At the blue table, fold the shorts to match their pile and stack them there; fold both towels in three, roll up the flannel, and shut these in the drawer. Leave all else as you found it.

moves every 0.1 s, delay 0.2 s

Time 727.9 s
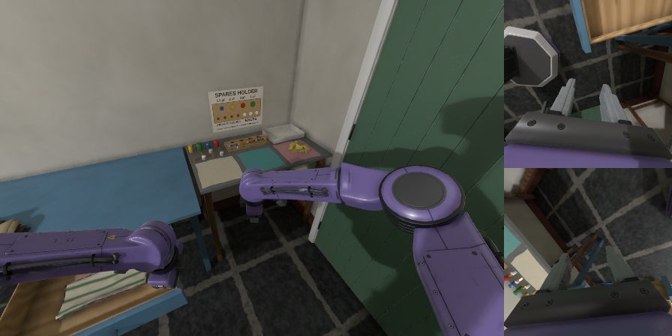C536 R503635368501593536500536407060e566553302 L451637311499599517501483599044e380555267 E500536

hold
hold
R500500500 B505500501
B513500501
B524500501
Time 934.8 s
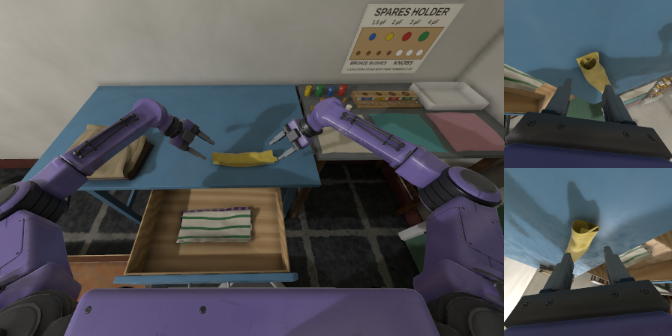C555 R524631362440580500548536420056e608585294 L463631362560580501547463580056e389587287 E500555

R489503503493512486500 L512503503492488514500
R488502503493512486503 L511503503492487514503
R489502502493512486500 L511502503492487514500
R488502502492512486503e472488515 L511502502492488514503e521492516
R489502502492512486500e471488514 L512502502492488514500e524492517
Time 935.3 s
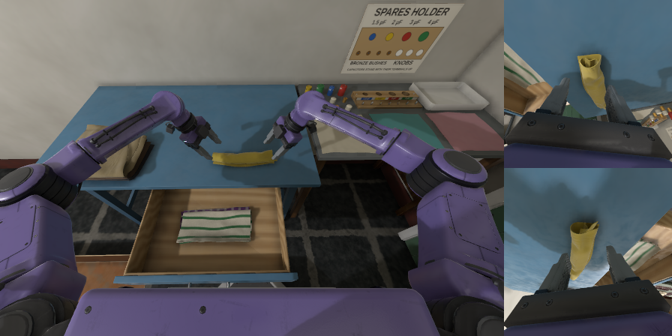C555 R520632364455590500539519410062e599578300 L467632364545589500539481590062e395582294 E500555

R488502502492513486503e467490514 L512502502492488514503e525492516
R489502502493513486500 L512502503492488514500e527488516
R488502502492512486503 L511502502492488514503
R489501502492512486500 L511502502492488514500
R489501502492512486503 L511501501492488514503
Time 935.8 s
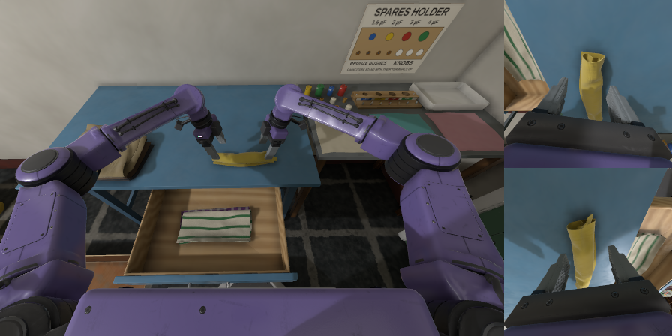C555 R515633365476597494521499402071e586573306 L473633365524597495522500598071e405578302 E500555

R489501501493512486500 L512501501492488513500
R489502501493511487500 L511500501493488513500
R492501500495508491500 L508500501495491509500
hold
hold
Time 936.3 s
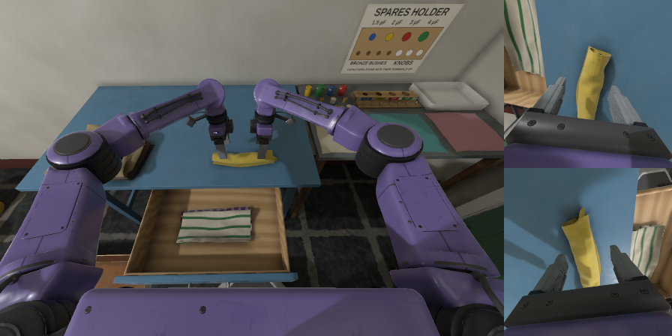C555 R510634365494599485503485401074e569570310 L477633365506599486502514599074e420573308 E500555

hold
R500508500 L500509500
R500516501500500499500 L500518501
R500523502 L500525501
R500525502500500499497 L500526501500501500497
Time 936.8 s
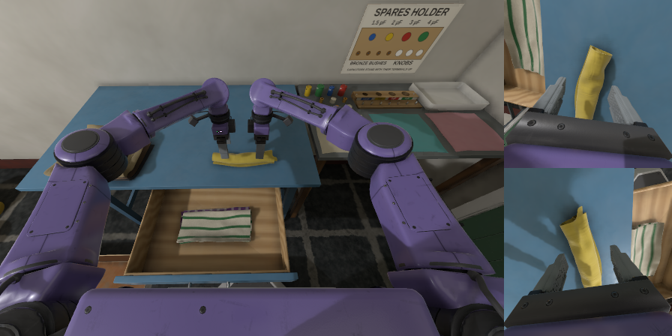C555 R509635366496599484500484401074e565570310 L478634366504599485500515599074e423572309 E500555

R500525502 L500525501e504515501
R500523501501500500491 L500524501e504514500
R500516501 L501517500500500500491e503511500
R500509500501500500490 L500509500500500501481e503505500
L500504500
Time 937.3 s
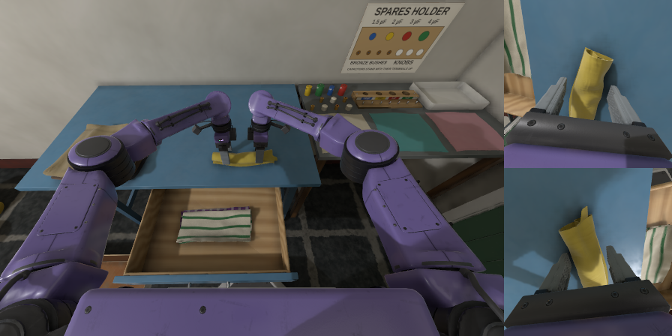C555 R509645366497599484500484401062e562575310 L478645366504599485500515599062e425577309 E500555

L500501500
R501501500
hold
R500500500500500500494 L500500500500500500490
L500500500500500500490
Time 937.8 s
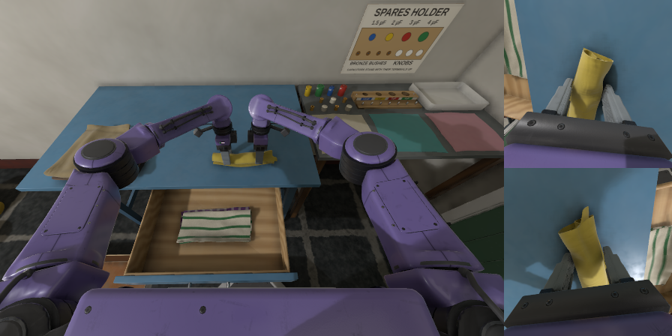C555 R509647366497599485500485401052e562576310 L478647366503599484500516599052e426579309 E500555

L500499500500500500504
hold
hold
hold
hold
hold
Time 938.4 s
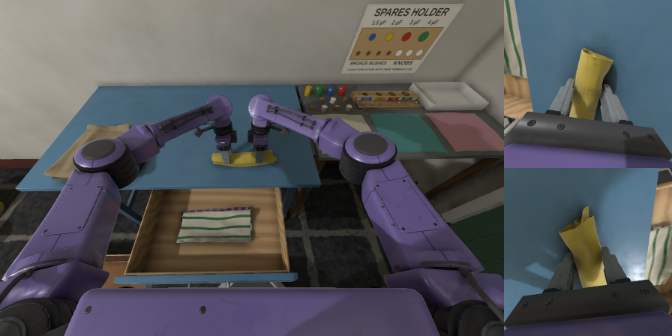C555 R509647366497599485500485401046e562576310 L478647366503599484500516599046e426579309 E500555

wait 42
R500500500500500500490 L500500499500500500490
R500500500500500500490 L500500499500500500490
R500500500500500500504 L500500500500500500490
hold
hold
L500500500500500500504
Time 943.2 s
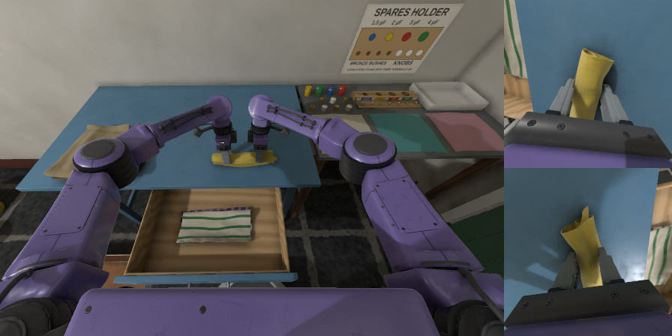C555 R509647366497599485500485401040e562576310 L478647366503599484500516599037e426579309 E500555

hold
hold
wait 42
R500499500500500500490 L500499499500500500490
R500499500500500500490 L500499499500500500490
hold
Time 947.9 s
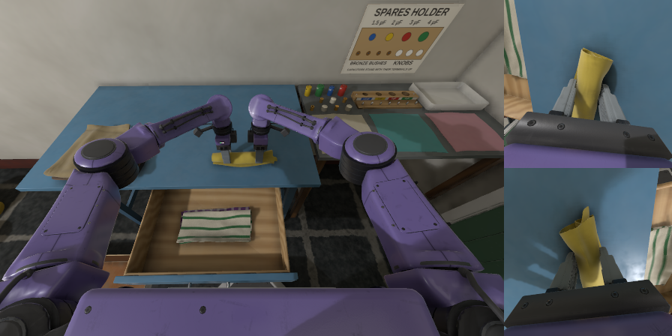C555 R509647366497599485500485401040e562576310 L478647366503599484500516599040e426579309 E500555

R500500500500500500504 L500500500500500500504
R500500500500500500497 L500500500500500500497
R500499500 L500499500
R500499499500500500490 L500499500500500500495
R500498499500500500495 L500498500
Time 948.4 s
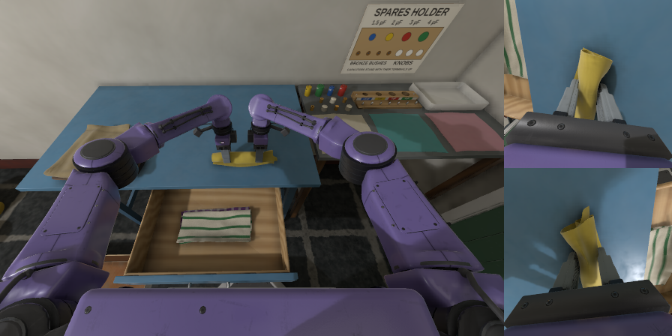C555 R509647366497599485500485401030e562576310 L478647366503599484500516599027e426579309 E500555

R501498499500500500497 L500498500500500500495
R501498500
R501498500 L500498500
hold
R500499500
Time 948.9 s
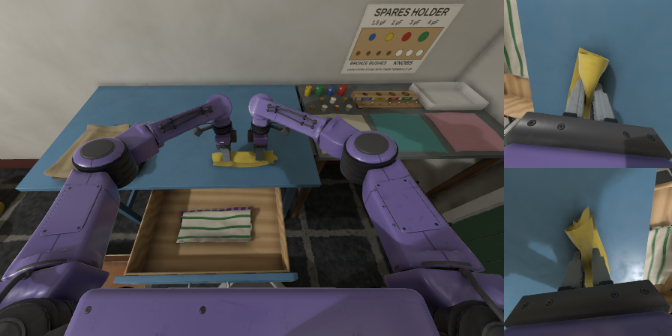C555 R509646366497599485500485401018e562575310 L478646366503599484500516599017e426578309 E500555

hold
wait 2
R500496500 L500495499
R500492499e502500501 L500491499
R500488499 L500487499
R500487499500500501500 L501487499
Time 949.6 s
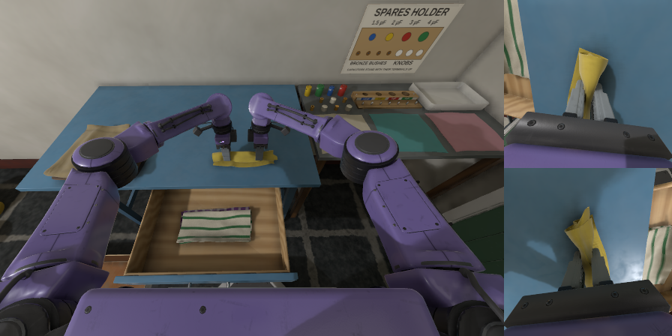C555 R509645366497599485500485401017e562575310 L478645366503599484500516599017e426578309 E500555

R500487499500500501503 L501487499
R499487499 L500487499
R499488499499499500497 L500487499500499499500
R500488499 L500488498
R500492499 L500492499
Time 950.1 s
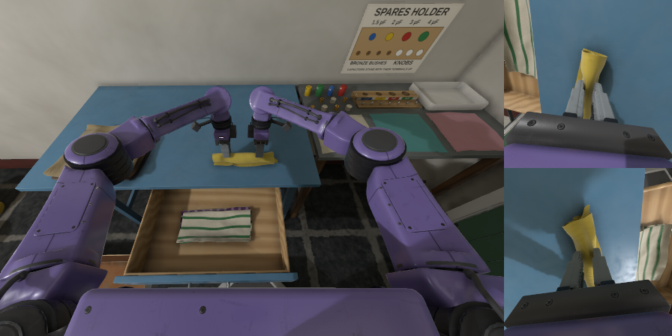C555 R509640366496599485500485401020e564573310 L478640366503599484500516599017e425575309 E500555

L499495499500500500500
L500498500
hold
hold
hold
hold
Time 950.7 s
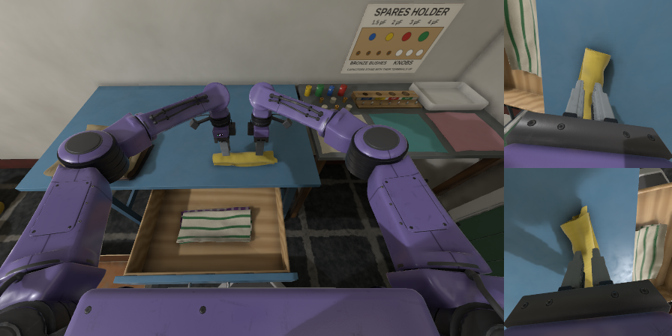C555 R509637366497599484501484401017e564572310 L478637365504599484500516599017e423573309 E500555

R500500500502500500517 L500501500502500500517
R500500501503501500533 L500501501503500500533
R500500501504501500500 L500501502504500500500
R500500501504501500516 L500501502504500501517
R500501501504500500500 L500501502504500501500
R500502501504500500500 L500503501504500500500
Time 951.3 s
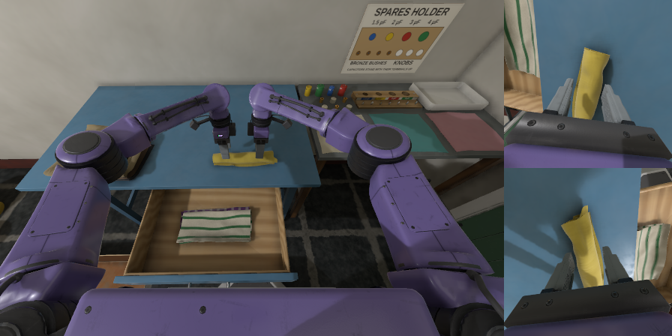C555 R509637366497599487500487401050e565571310 L478637366504599487500513599050e422573309 E500555

R500507501503500500500 L499507501503500500500e496507499
R500513501503500500500 L499514500502500500500
R500518500 L500518500502500500500
R500520500502500500500 L500520500502500500500
R500520500502500500500 L500520500502500500500
